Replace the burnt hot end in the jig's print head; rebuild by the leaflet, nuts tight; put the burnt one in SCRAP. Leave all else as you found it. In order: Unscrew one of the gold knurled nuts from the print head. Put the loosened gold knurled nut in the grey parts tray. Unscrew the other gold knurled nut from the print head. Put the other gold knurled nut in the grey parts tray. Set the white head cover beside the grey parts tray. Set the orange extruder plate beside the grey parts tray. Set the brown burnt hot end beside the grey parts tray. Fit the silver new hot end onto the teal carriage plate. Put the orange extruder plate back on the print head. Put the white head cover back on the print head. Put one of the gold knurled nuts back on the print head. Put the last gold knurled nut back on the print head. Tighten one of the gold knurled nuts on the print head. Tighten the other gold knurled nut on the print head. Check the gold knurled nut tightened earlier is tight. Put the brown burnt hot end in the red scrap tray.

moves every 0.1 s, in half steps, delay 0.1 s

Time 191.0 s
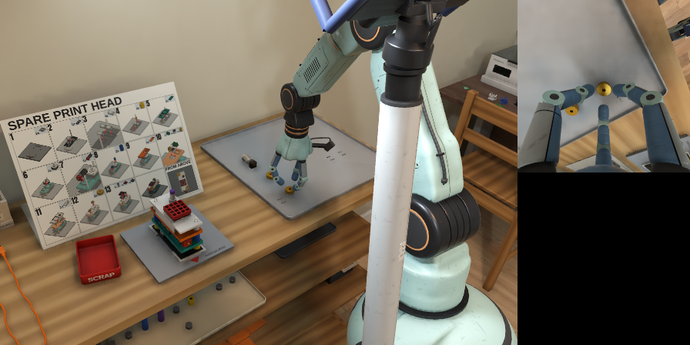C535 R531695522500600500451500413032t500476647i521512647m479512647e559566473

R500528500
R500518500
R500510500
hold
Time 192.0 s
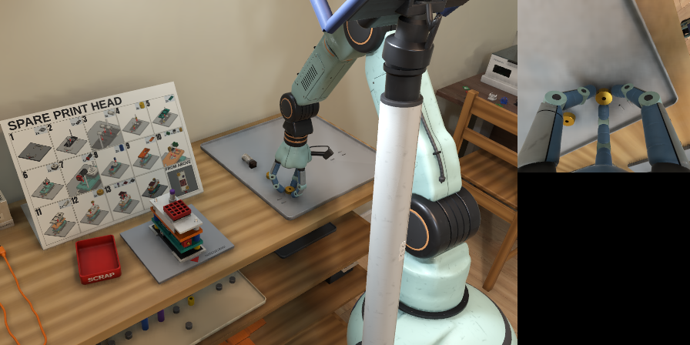C535 R531701522500600500451500413028t500478647i519511647m481511647e557569476

Rt500501500i499499500m501499500
Rt500505497i493496496m507496496
Rt500510495i487492492m513492492
Rt500513493i483490489m517490490
R500498500i484491491m516491491
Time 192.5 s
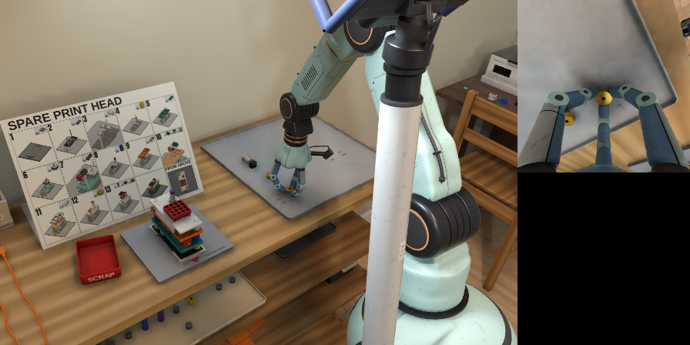C535 R531701522500600500451500413020t500481646i516509647m484509646e557569476

R500494500
R500490500
R500488500
R500488500
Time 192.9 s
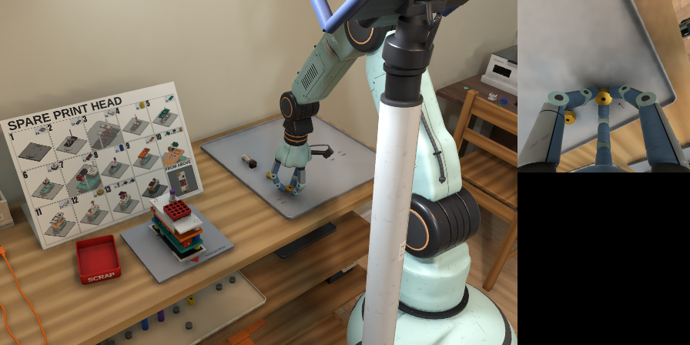C535 R531699522500600500451500413020t500482646i515509646m484509646e558568475

hold
hold
hold
R500488500
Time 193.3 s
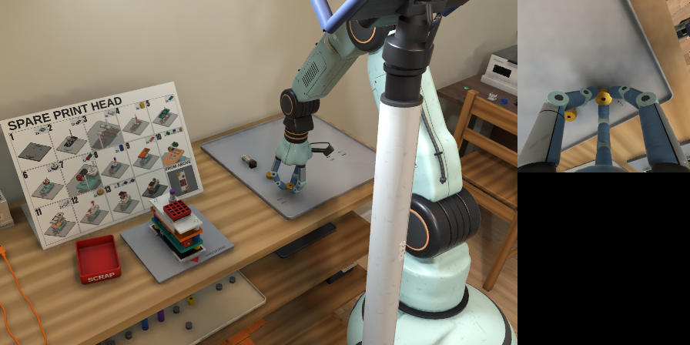C535 R531698522500600500451500413020t500482646i515509646m484509646e558568475

R500474500
R500454500
R500432500
R497412497499498499500
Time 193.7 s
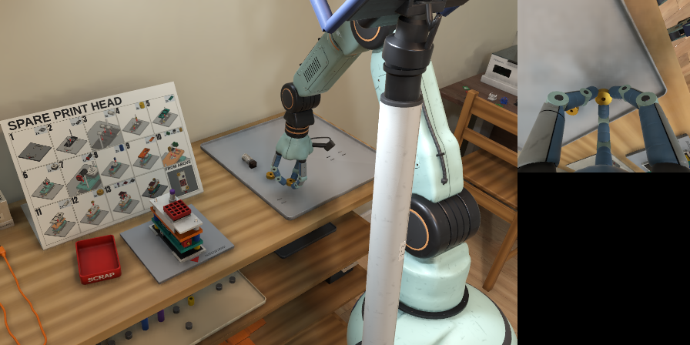C535 R531692522500600500451500413020t500482646i515509646m484509646e560565471

R492406489497496500500
R475412472499492501500
R456428456500488500500
R441456440499482499500
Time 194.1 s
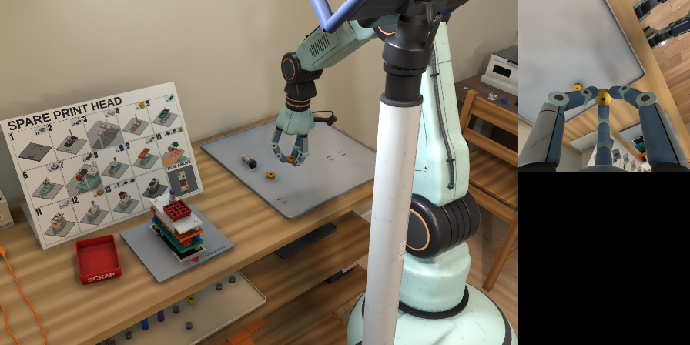C535 R528673519499600500454500411019t500482646i515509646m484509646e566558460

R431482430499480499500
R428496425500480500500
R428500425499478501500
R427500423499478501500
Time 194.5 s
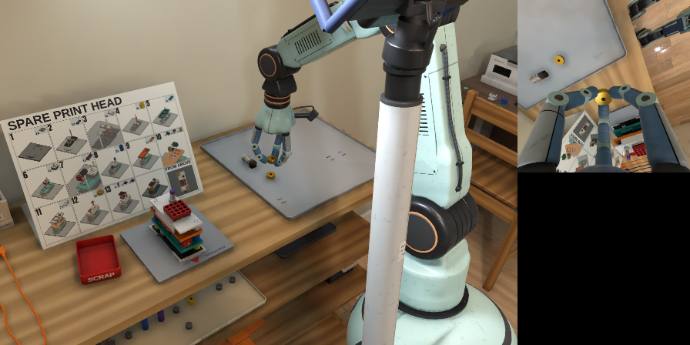C535 R514666505501600501467501406019t500482646i515509646m484509646e566556453

R425502425499478501500
R425502425499478501500
R428502425499480501500
R427500423499480501500
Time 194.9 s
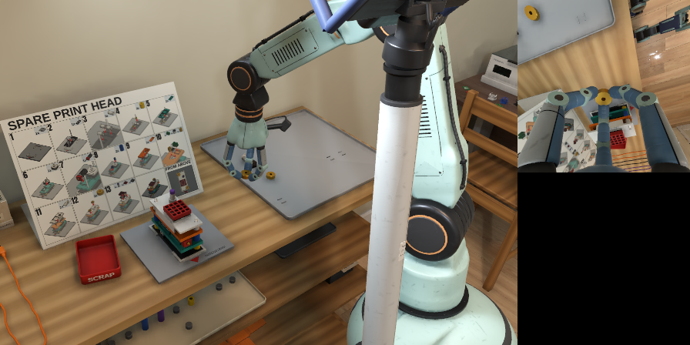C535 R498667488500600501483501401019t500482646i515509646m484509646e561557450

R425500425499478501500
R425500425499478501500
R431504428499480501500
R446520443499484501500
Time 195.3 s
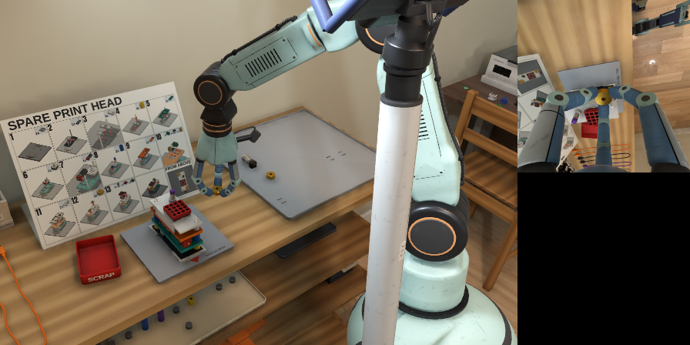C535 R483666471500600501499501400019t500482646i515509646m484509646e554559448

R463534463499490501500
R480536483
R494528494499498501500
R500514500
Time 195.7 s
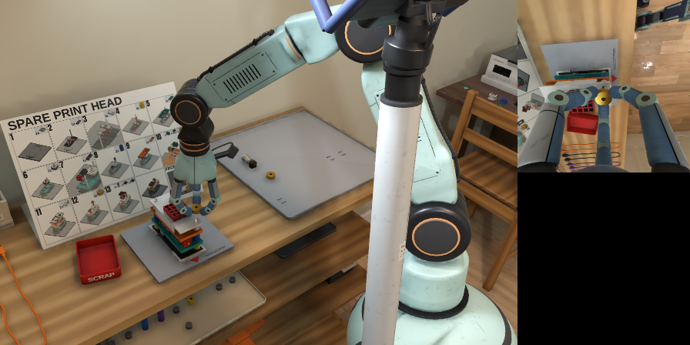C535 R474672461500600501507501400019t500482646i515509646m484509646e546562447

hold
hold
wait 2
R503504500
R503510500
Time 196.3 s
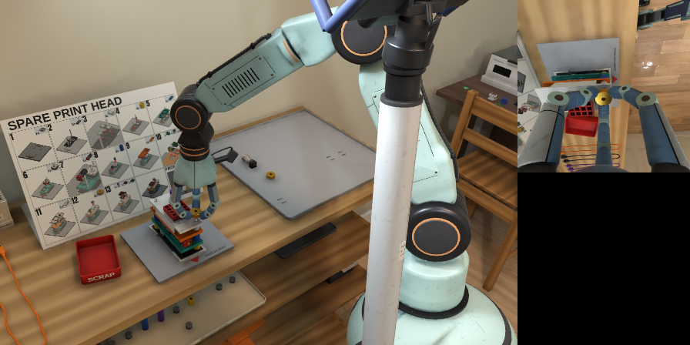C535 R474674461500600500508500400019t500482646i515509646m484509646e545563448

R501512499
R500512500
R500508500
hold
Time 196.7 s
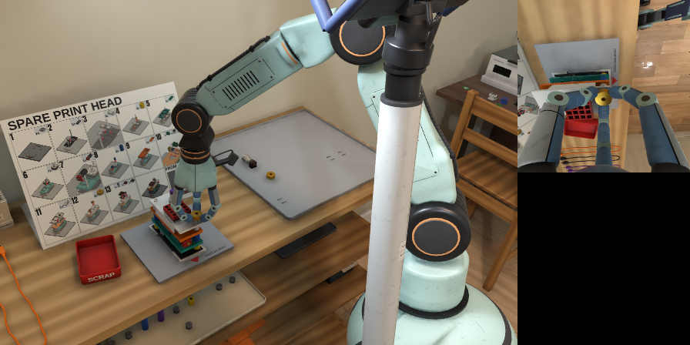C535 R474676461500600500508500400019t500482646i515509646m485509646e544563448

hold
R500500500
R500496500
R500492500
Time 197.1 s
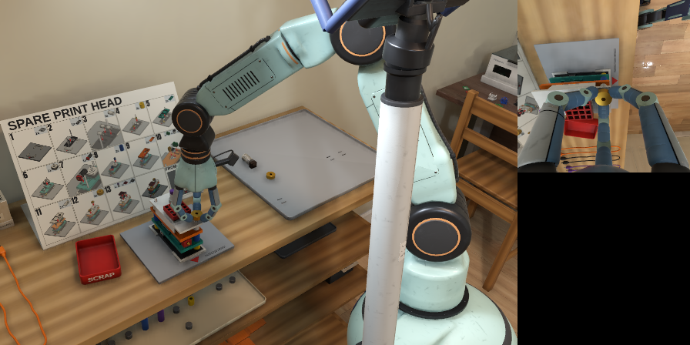C535 R474676461500600500508500400019t500482646i515509646m485509646e545563448

R500490500
R500492500
hold
hold
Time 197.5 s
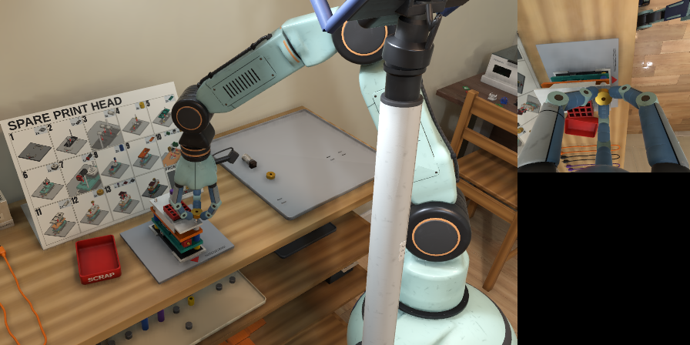C535 R474674461500600500508500400019t500482646i515509646m485509646e545562448

hold
R497504500
R496508499
R496512499
R499512499
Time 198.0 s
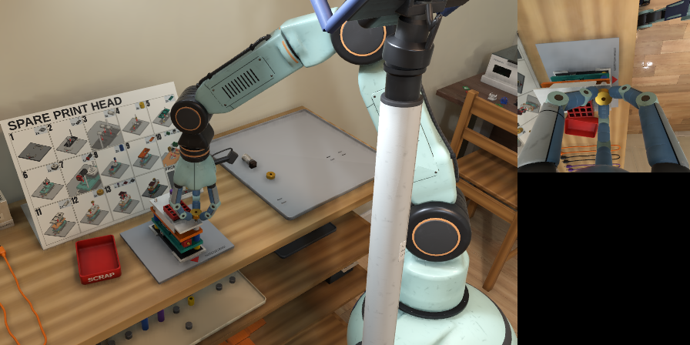C535 R474675461500600500508500400019t500482646i515509646m485509646e545563448

R500508500
hold
hold
hold
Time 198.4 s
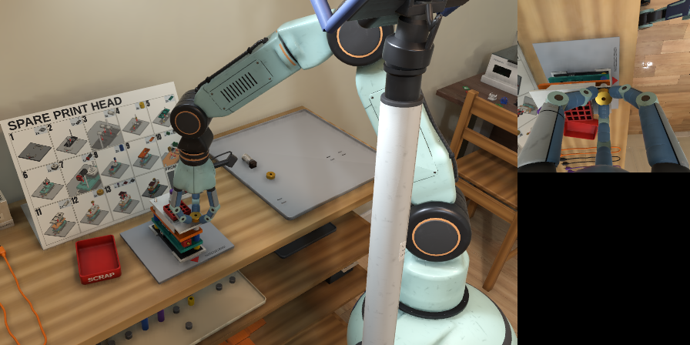C535 R474677461500600500508500400020t500482646i515509646m485509646e543564448

hold
R499498501500522500500
R499498501500542500500
R500498500500548500500
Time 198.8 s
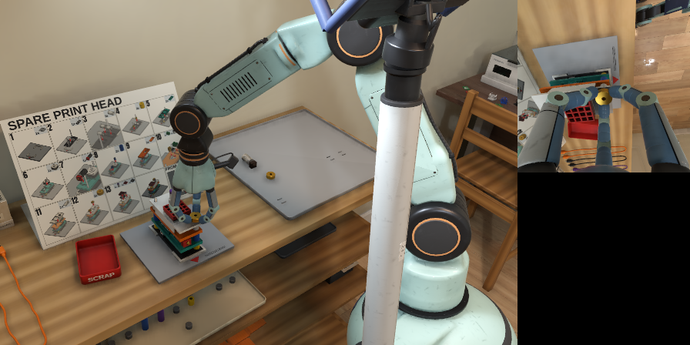C535 R474677461500600500501500400020t500482646i516508646m485509646e543564448

R500500500500546500500
R500500500500530500500
hold
hold
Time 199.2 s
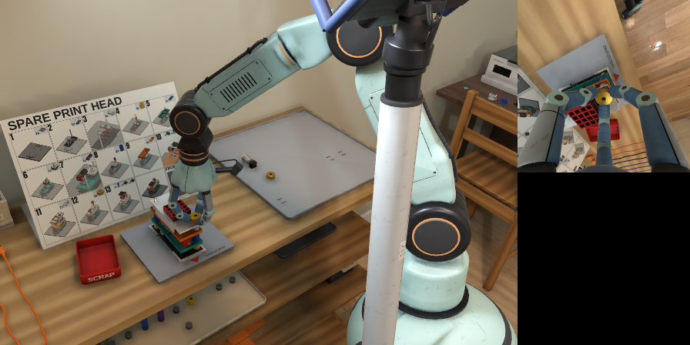C535 R474677461500600500470500405020t500482646i516508646m485510646e543564448

R500498500500500500500t500509496i487494494m511492494
R500496500t500503499i495498498m504497498
R500494500t500499500i501500500m499501500
R500494500t500497500i503501500m497502500
R500492500t500497500i503502500
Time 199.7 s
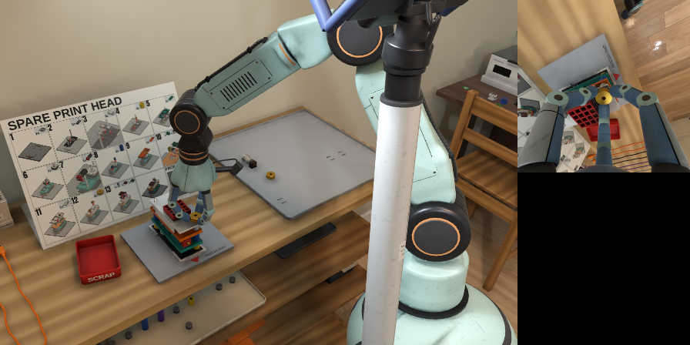C535 R474676461500600500470500405023t500480646i517509647m484510646e544563448

R500488500
R500484500t500499500i502502500m498501500
R500482500t500499500
R500488500t500498500m498500500
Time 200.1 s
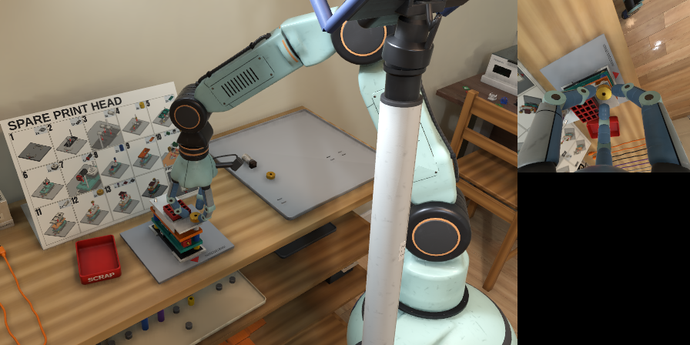C535 R474673461500600500470500405028t500478646i520511647m482512646e545563448

hold
hold
hold
R500488500
R503474503
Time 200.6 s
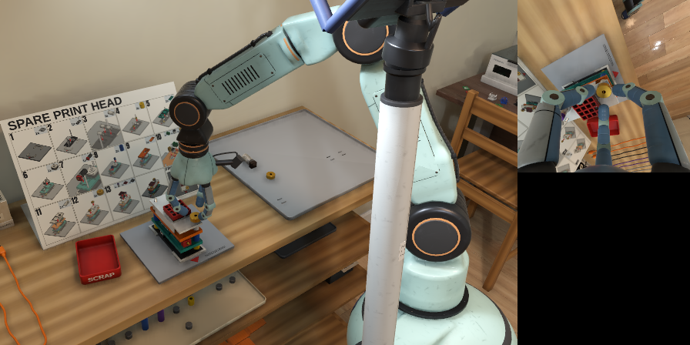C535 R474672461500600500470500405031t500476646i521511647m480511646e545562447

R511462517
R522460537500502500500
R538474564
R551490585500504500500
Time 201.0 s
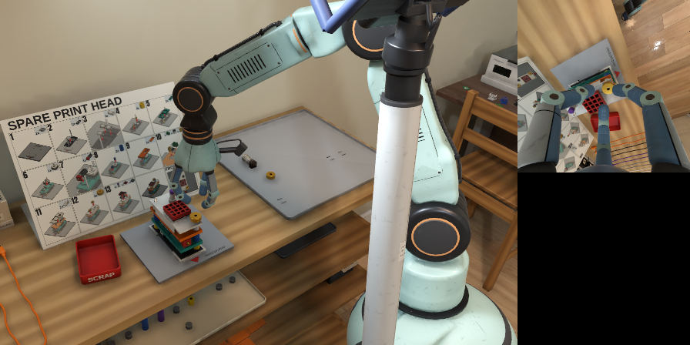C535 R476665465500600500470500405031t500476646i521511647m480512646e550560447

R555500592
R556500594501504499500
R555500595501504499500
R555500592501504499500
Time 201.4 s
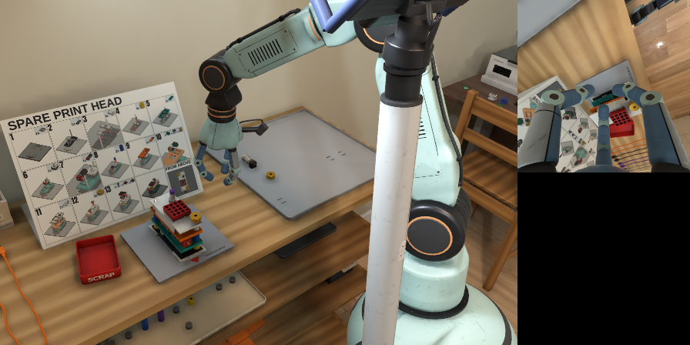C535 R487664485500600499467499406031t500476646i521511647m480511646e556559452

R556500594501504499500
R555500592501504499500
R555500592
R555502592501504499500
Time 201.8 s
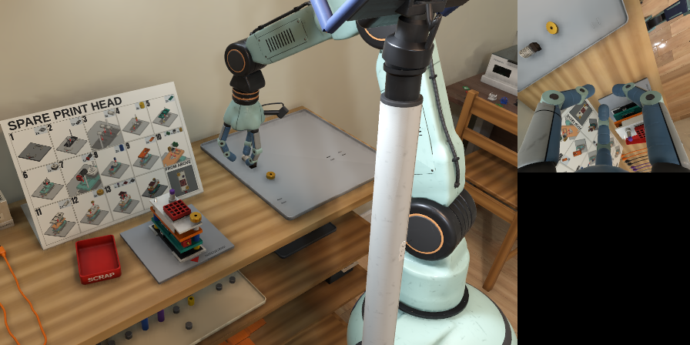C535 R499664506500600499464499407031t500476646i521511647m480511646e558560457

R555506592
R552512589501504499500
R549530584
R541550569501502501500
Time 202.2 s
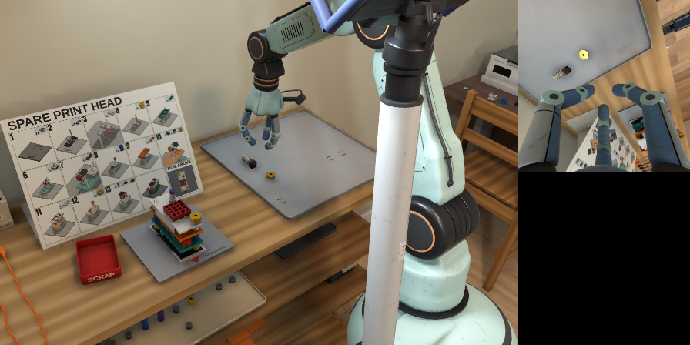C535 R509665524500600499462499407031t500476646i521511647m480511646e559563466

R529570550503502500500
R517582531
R507584516
R501576504
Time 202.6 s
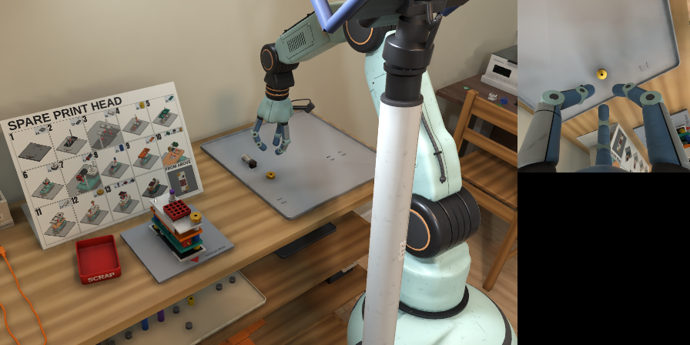C535 R518679538500600500461500408031t500476646i521511647m480511646e556570476

R501558499
R500534497
R499514499
hold
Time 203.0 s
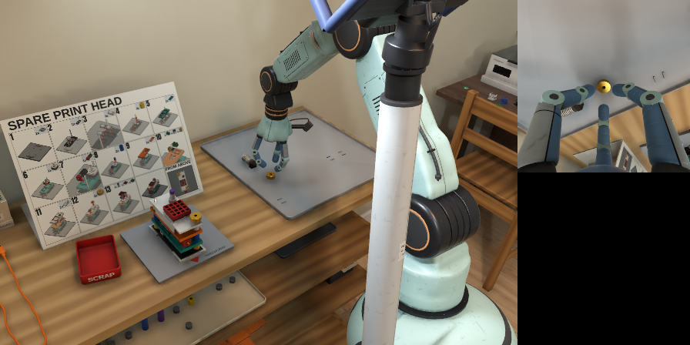C535 R518692539500600500461500408031t500476646i521511647m480511646e554574481

hold
R500500500
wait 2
R500508500
R500518500
R499528501499502501500
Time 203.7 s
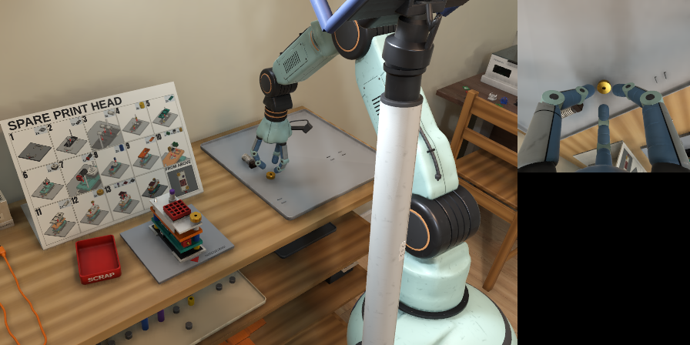C535 R518693539500600500461500408031t500476646i521511647m480511646e553575482

R499532501
R500528500500500500500
R499520499
R499508499
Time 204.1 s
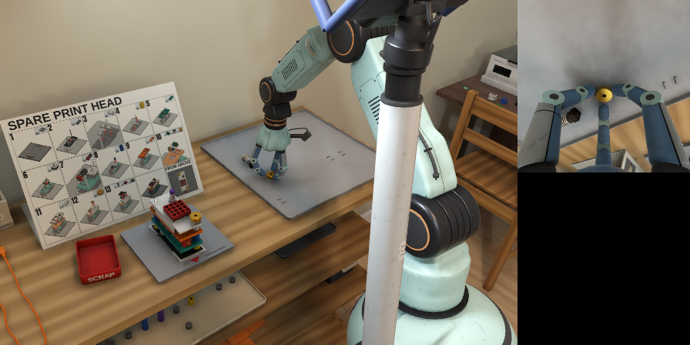C535 R518700539500600500460500408031t500476646i521511647m480511646e552578484

hold
hold
Rt500504501i495498500m503498501
hold
